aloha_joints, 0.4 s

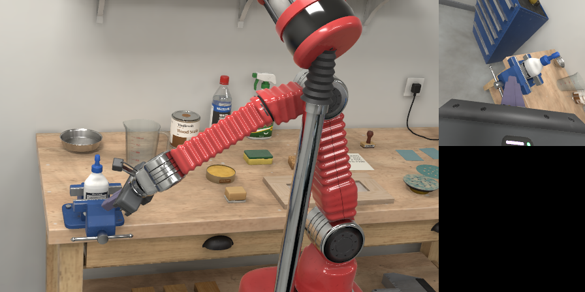R joints -89 10 114 -62 48 66, 210 560 149, 66 35 -66, 73 -53 44, 0. Camera -1316 816 999, 87 -31 -39, -29 -95 11
[-1.550, 0.178, 1.992, -1.086, 0.830, 1.145, 0.00]

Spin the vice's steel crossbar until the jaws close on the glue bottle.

[-1.545, 0.144, 2.084, -1.214, 0.732, 1.093, 0.00]
